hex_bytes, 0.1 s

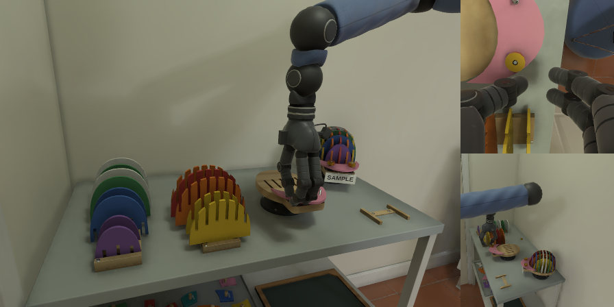R 168 294 600, 3 100 -6, 31 -7 -95, 24, tips 0 -23 176, 15 23 178, -15 24 178. Camera 1216, 2 32 95, 100 -5 0

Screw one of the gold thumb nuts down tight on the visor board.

8797B88018008007FFD5D800800800800800800800800800
